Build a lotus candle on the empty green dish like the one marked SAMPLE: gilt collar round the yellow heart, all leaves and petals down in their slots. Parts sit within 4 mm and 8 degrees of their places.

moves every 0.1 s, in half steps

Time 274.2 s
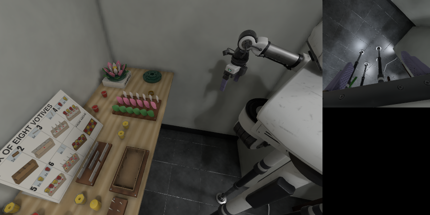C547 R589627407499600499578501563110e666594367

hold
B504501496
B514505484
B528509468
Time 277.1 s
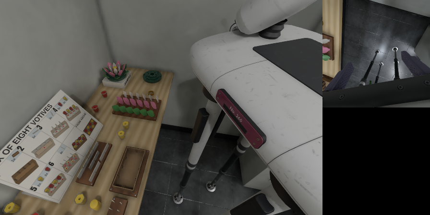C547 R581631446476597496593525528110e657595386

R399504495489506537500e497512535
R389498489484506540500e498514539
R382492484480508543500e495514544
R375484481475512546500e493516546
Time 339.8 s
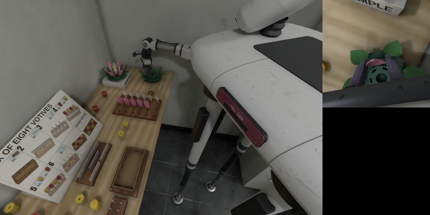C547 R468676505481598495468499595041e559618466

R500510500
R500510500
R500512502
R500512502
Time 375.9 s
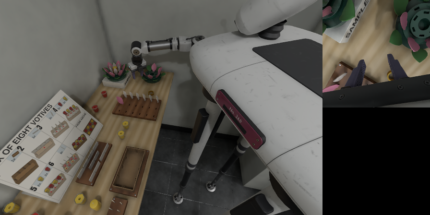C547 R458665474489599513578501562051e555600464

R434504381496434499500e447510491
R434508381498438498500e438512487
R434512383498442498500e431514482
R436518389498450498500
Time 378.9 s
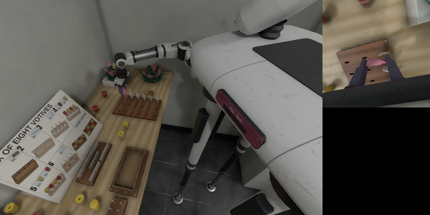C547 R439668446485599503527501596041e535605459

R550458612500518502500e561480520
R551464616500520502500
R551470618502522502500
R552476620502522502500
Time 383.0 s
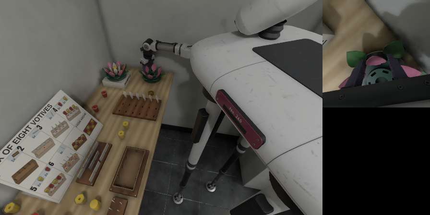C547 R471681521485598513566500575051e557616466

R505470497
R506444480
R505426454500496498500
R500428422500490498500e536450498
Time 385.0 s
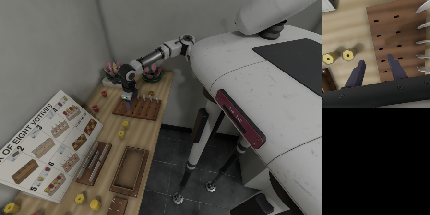C547 R456664404490599502514500599051e534596456

R475500360499476496500e403498445
R475500362499476496500e403502437
R475500362499476496500e405502428
R475498360499476496500e407504419
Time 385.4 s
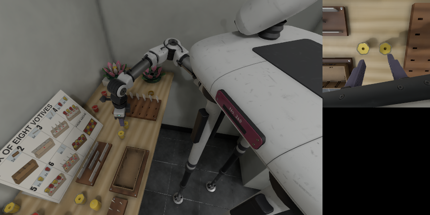C547 R451664375493600500496499600051e513596443

R475498360499478496500e412508412
R475500360500478498500e419510407
R475500362500478498500e426510399
R475500362500478498500e432510390
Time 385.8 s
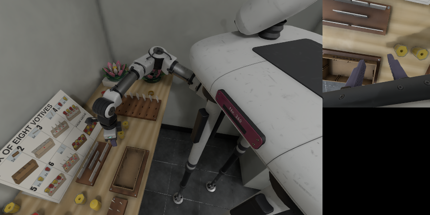C547 R446664346496600500480500598051e495597423

R475500362500480498500e438512380
R473498363500482498500e450510378
R473498363500482498500e459512372
R475498362500482498500e468516366
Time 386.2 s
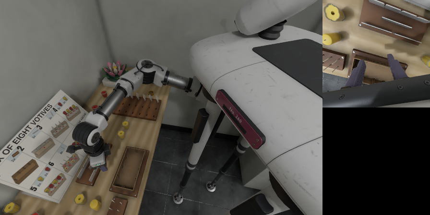C547 R440664317498600500466500594051e484600397

R475500362500484498500e479518361
R475508370500488500500e490522363
R477520382500490500500e499530369
R482532416500492500500e504532401
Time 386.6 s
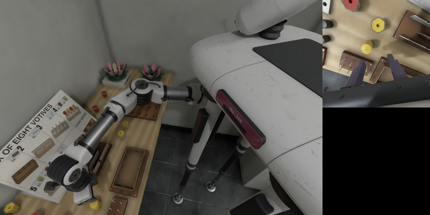C547 R435666290500600500457500590051e481605368

R489542457e504524450
R494536489498498502500
R498518498
hold
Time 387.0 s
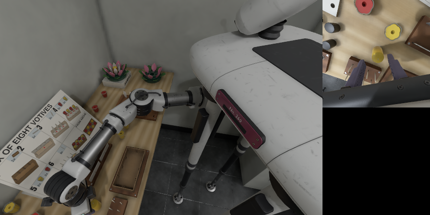C547 R434672284500600500455500589051e481608361

hold
hold
R501512504
R503524505
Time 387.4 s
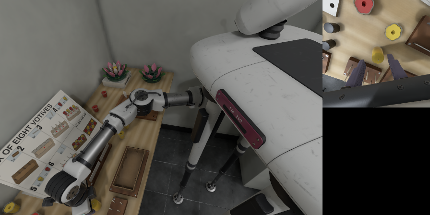C547 R434674284500600500455500589051e481609361

R504534507
R504534507
R501534504
R500532502
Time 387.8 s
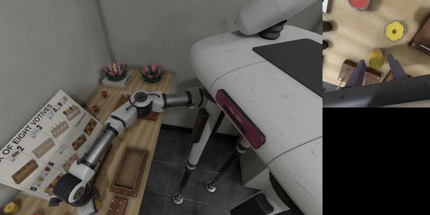C547 R435681285500600500455500589051e480613363

R500526500
R500520500500500500476
hold
R500504500
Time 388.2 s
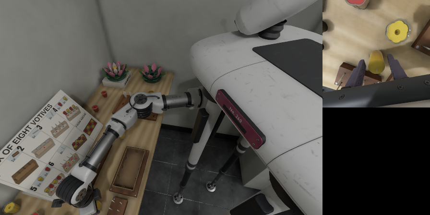C547 R435684285500600500455500589043e480615363

hold
hold
hold
R500496500
R500480502
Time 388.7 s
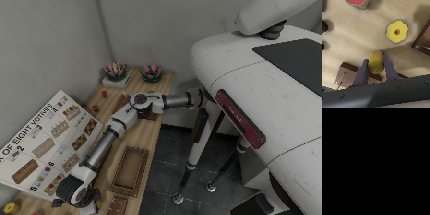C547 R435684285500600500455500589031e480615363

R502458508e500470508
R506434529
R512420557
R519422588
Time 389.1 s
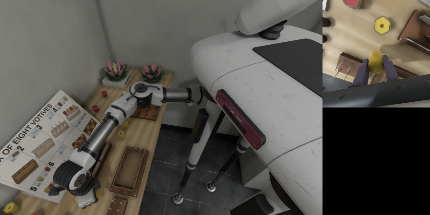C547 R436670293499600499455500589031e480607371

R523432610502500498500e510450614
R526446621e517456621
R527456627e526464623
R528464631e534474624
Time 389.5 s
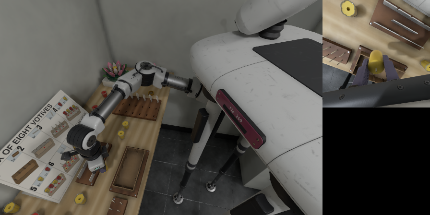C547 R441660315499600500455500589031e484598396

R528470633e544478622
R530474635e551482616
R530478635e560484612
R528482635502500498500e567488606
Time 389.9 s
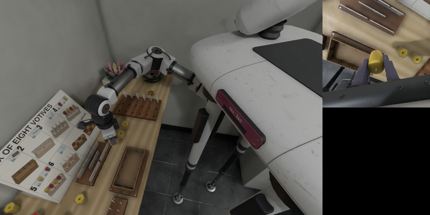C547 R447654343499600499455500589031e494594420

R528484635e572496601
R528488635e579496596
R529490637e584500589
R529490637e589504581
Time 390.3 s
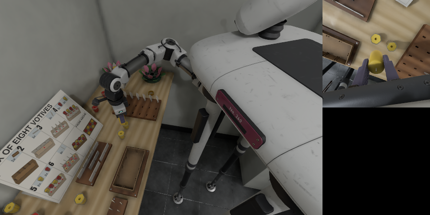C547 R453651371500600500455500589031e511594441

R528492635e589506571
R528496635e589510563
R528498635502500498500e589508555
R528500635e588510547
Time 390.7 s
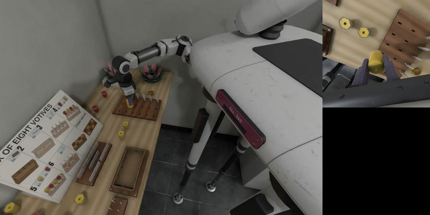C547 R460650403500600500455500589031e530595455

R528500635e588510541
R530500635
R530502635
R528506635e572516522
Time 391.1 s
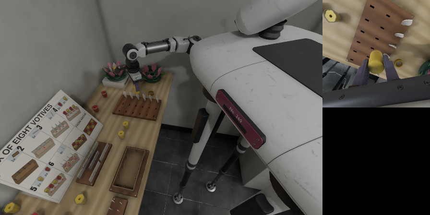C547 R465650427500600499455500589031e548599462

R528508635e563512515
R530508635e558512512
R530510635e549516510
R530514633e540516508
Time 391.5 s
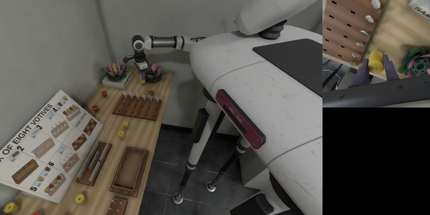C547 R471652456500600499455500589031e561602465

R530518633e526512505
R528522633e519514504
R528524631502500500500e511520504
R530530631e501522504
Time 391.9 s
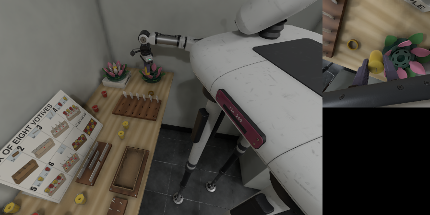C547 R478657487500600499455500589031e565606466

R528538625e494520501
R524548612
R518554594
R510554559502500500500
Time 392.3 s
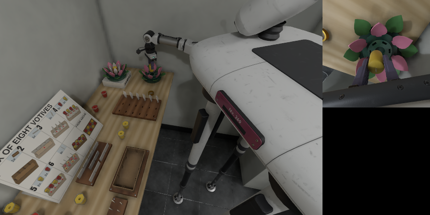C547 R483668509500600499455500589031e563611466

R504546528
R498526509
hold
hold
hold
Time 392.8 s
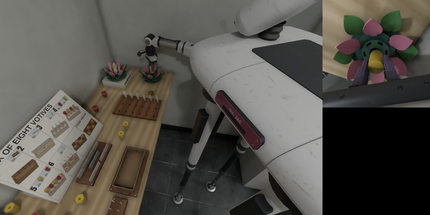C547 R483672511500600500455500589031e562615466

R500502498
R502506498498500500500
R502510498
R500512500498500500500
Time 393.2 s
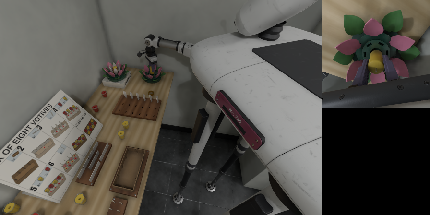C547 R483673511500600499455500589031e562616467

R500512500
R500512500
R500512500e500500500
R500512500e500498500
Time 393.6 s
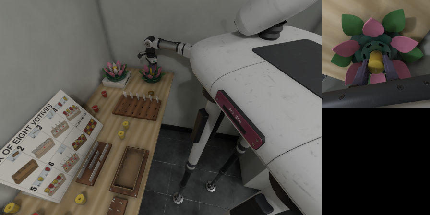C547 R483676511500600499455501589031e562617467

R500510500
R500512500
R500512500
R500510500
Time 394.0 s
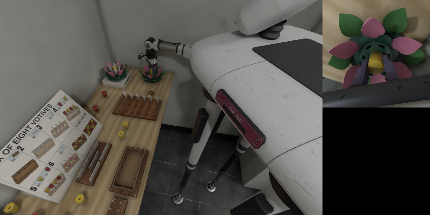C547 R483679510500600499455501589031e562617467

R500508500
hold
hold
R500502500500500500519
hold
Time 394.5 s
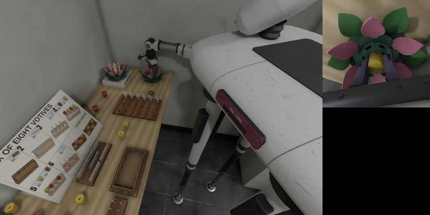C547 R483679510499600499455501589031e562618467

hold
hold
hold
hold
R500492500
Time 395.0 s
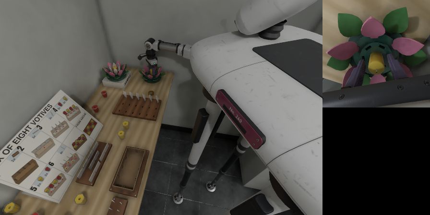C547 R483680510500600499455501589050e562618467

R500478500
R500454498
R502434498
R500416482e506456499
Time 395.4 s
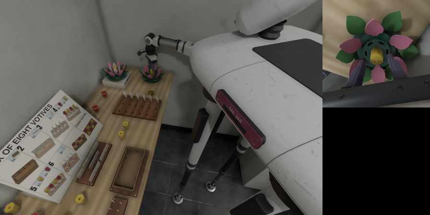C547 R483671510500600499455501589050e562614466

R499406457e518446496
R500426424e532456497
R500470394e543482499
R501518377500500500510e541502502
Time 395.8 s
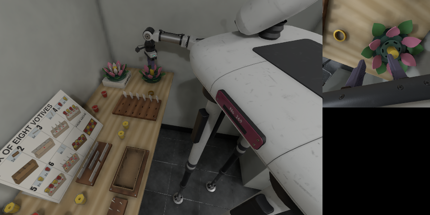C547 R483657493499600500455500589050e568606466

R499552378
R498570386
R499580396e513536503
R500580412500500498500
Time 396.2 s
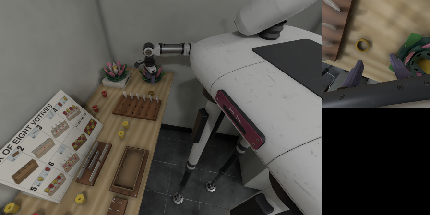C547 R483671470500600500455500589060e574612467

R500572433
R499558455
R499544478
R500528492
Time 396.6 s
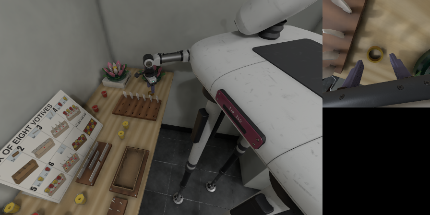C547 R483682461500600500455500589060e573618467

R502512498
hold
hold
hold
R498510500
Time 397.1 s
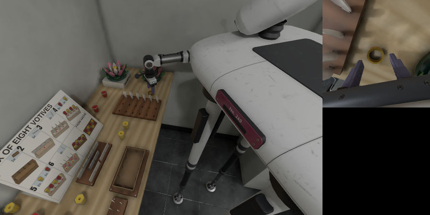C547 R483683461500600500455500589060e573619467

R498520498e496504503
R497526496
R498524498
R500522500
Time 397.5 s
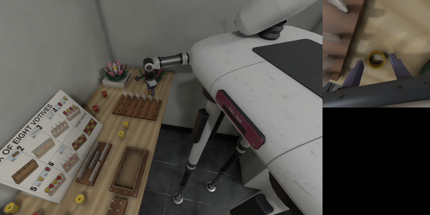C547 R483688461500600500455500589060e572621467

R500516500500500500477
R500510500
hold
hold
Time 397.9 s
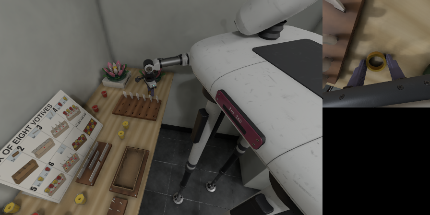C547 R483690461500600500455500589042e572622467

hold
hold
R500496500
R500478502
R499456506
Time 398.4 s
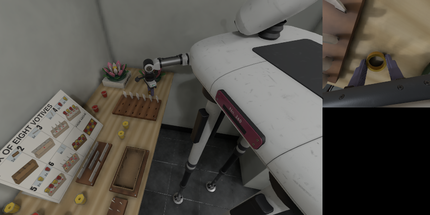C547 R483688461500600500455500589042e572621467

R500428531
R500410559e504452499
R501412590e500450498
R501424612e491462498
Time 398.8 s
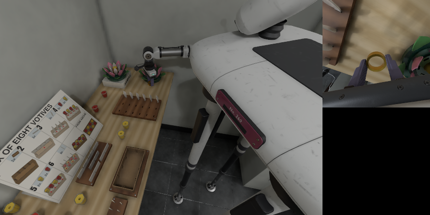C547 R483672472500600500455500589042e573613467

R501442629e481476498
R500458635e467484499
R501480629e461494498
R502502616e458504497
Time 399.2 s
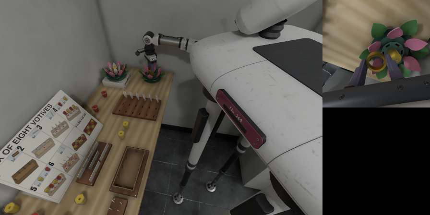C547 R483663499500600499455501589042e566609466

R500524580e465516499
R498534541e480516500
R499526515
hold
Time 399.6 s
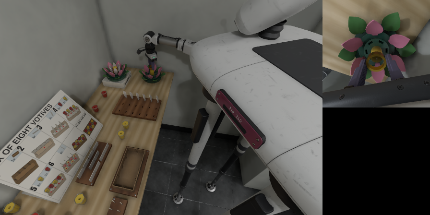C547 R483668510500600500455500589042e561612466

hold
hold
R500504500
R500508500500500502500
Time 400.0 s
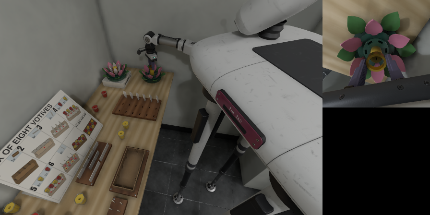C547 R483668511500600500455500589042e561612466

R502510500
R502510500
R500512500
R500512500
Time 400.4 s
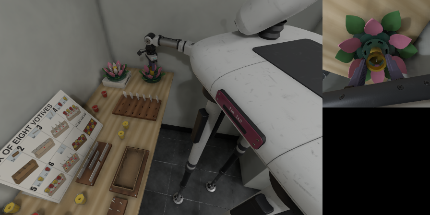C547 R483671511499600500455500589042e562613466

R500512500
R500512500
R500512500
R500510500
